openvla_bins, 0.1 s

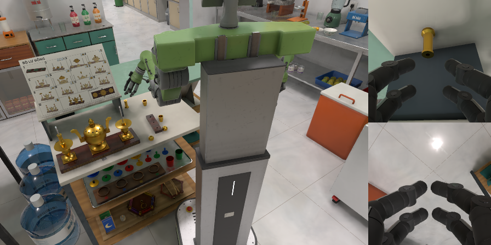R 550 -195 1483, 8 62 78, -97 -12 20, 3, tips 19 -10 146, 18 10 146, -18 10 147, -18 -10 147. L -355 -195 1560, -53 75 38, 26 58 -77, 33, tips 19 25 147, 18 -25 147, -18 -24 147, -18 25 147. Base. Camera 901, -3 -79 -61

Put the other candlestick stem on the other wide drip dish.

128 128 128 128 128 128 7 128 128 128 128 128 128 128 128 128 128 128 128 124 132 131 128 128 128 67 128 128 128 128 128 128 128 128 128 128 128 128 128 128 128
